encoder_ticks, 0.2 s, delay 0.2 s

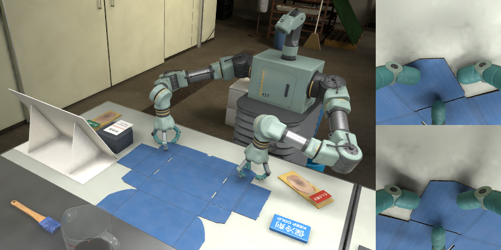R joints 65 51 -60 96 -139 120 82, 505 -298 7, -2 14 -99, -13 98 14, 47, tips 0 -32 132, 27 16 133, -27 16 133. L joints 70 31 -71 113 -143 118 135, 449 87 6, 2 -14 -99, -14 98 -14, 46, tips 0 31 133, 27 -16 132, -27 -16 133. Torso joints 260. Base. Camera 1427 499 803, -70 -52 -49, -61 79 4
2793,2624,1367,3139,469,3415,2982,47,0,-32,132,27,16,133,-27,16,133,2844,2396,1241,3328,426,3396,3588,46,0,31,133,27,-16,132,-27,-16,133,260,0,0,2048

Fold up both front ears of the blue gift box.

2784,2623,1368,3136,468,3407,2983,47,0,-32,133,27,16,133,-27,16,133,2837,2396,1239,3325,421,3389,3587,46,0,31,133,27,-16,132,-27,-16,132,260,0,0,2048
